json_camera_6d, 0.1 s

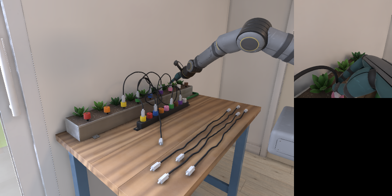R 148 -95 1054, -65 57 51, 39 -33 86, 0, tips 15 32 105, 14 47 106, 5 38 54. Base. Camera 354, -1 -95 -30
{"arm": {"position": [0.148, -0.095, 1.054], "rotation": [-0.652, -0.758, 0.008, 0.389, -0.326, 0.862], "gripper": 0.000, "thumb": [0.015, 0.032, 0.105], "index": [0.014, 0.047, 0.106], "middle": [0.005, 0.038, 0.054]}, "base": [0.000, 0.000, 0.000]}

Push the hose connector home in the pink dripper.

{"arm": {"position": [0.148, -0.095, 1.054], "rotation": [-0.655, -0.755, 0.011, 0.388, -0.324, 0.863], "gripper": 0.012, "thumb": [0.012, 0.021, 0.104], "index": [0.012, 0.058, 0.105], "middle": [0.005, 0.037, 0.061]}, "base": [0.000, 0.000, 0.000]}
